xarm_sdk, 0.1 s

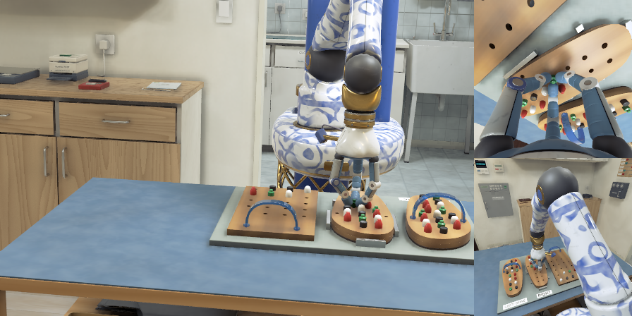R 525 74 851, 1 0 -100, -41 91 0, 9, tips 0 -12 146, 12 7 146, -11 6 146. Base. Camera 1938 19 1269, -96 -13 -24, -14 99 3
arm.set_servo_cartesian([525.3, 73.6, 851.2, -180.0, 0.5, -155.6])
arm.set_gripper_position(55)
arm.move_thumb(0.0, -12.0, 146.0)
arm.move_index(11.6, 6.8, 146.0)
arm.move_middle(-10.8, 6.4, 145.9)
base.move(0.0, 0.0, 0.0)

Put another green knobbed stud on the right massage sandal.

arm.set_servo_cartesian([525.3, 73.7, 851.5, -180.0, 0.5, -155.7])
arm.set_gripper_position(0)
arm.move_thumb(0.0, -8.0, 144.0)
arm.move_index(5.5, 2.8, 143.0)
arm.move_middle(-4.8, 4.4, 142.9)
